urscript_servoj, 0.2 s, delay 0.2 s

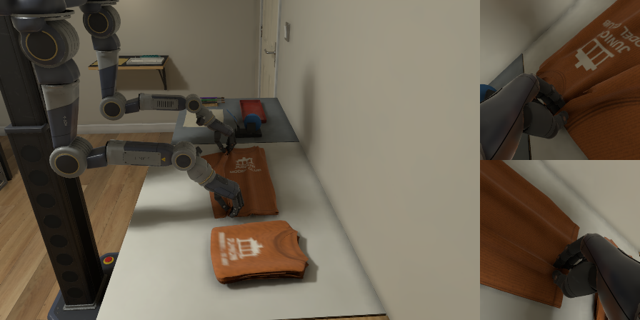R joints -2 1 1 84 -1 -45 2, 486 -190 14, 4 0 -100, 100 0 4, 0, tips 17 45 121, 21 60 124, 4 59 124, -13 57 122, -28 58 110. L joints 1 1 6 83 6 -46 -9, 487 228 14, 3 0 -100, -100 0 -3, 1, tips 17 -44 121, 21 -60 124, 4 -60 124, -13 -57 121, -28 -59 110. Torso joints 686. Base. Camera 462 -1072 661, 6 88 -47, 100 -7 0
servoj([-0.0375, 0.0108, 0.0202, 1.4600, -0.0181, -0.7841, 0.0308]) # right
rq_move(255) # right
set_thumb([0.017, 0.045, 0.121]) # right
set_index([0.021, 0.060, 0.124]) # right
set_middle([0.004, 0.059, 0.124]) # right
set_ring([-0.013, 0.057, 0.122]) # right
set_little([-0.028, 0.058, 0.110]) # right
servoj([0.0182, 0.0251, 0.0977, 1.4501, 0.0993, -0.8005, -0.1638]) # left
rq_move(252) # left
set_thumb([0.017, -0.044, 0.121]) # left
set_index([0.021, -0.060, 0.124]) # left
set_middle([0.004, -0.060, 0.124]) # left
set_ring([-0.013, -0.057, 0.121]) # left
set_little([-0.028, -0.059, 0.110]) # left
set_torso([0.686])
set_base([0.000, 0.000, 0.0000])

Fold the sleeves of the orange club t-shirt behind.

servoj([-0.0361, 0.0211, 0.0213, 1.4909, -0.0164, -0.8328, 0.0268]) # right
set_thumb([0.019, 0.065, 0.111]) # right
set_index([0.020, 0.046, 0.119]) # right
set_middle([0.004, 0.053, 0.122]) # right
set_ring([-0.013, 0.056, 0.122]) # right
servoj([0.0191, 0.0344, 0.0982, 1.4870, 0.0955, -0.8457, -0.1595]) # left
rq_move(255) # left
set_thumb([0.019, -0.065, 0.111]) # left
set_index([0.020, -0.046, 0.119]) # left
set_middle([0.004, -0.054, 0.122]) # left
set_ring([-0.013, -0.056, 0.121]) # left
set_base([0.000, 0.000, -0.0002])
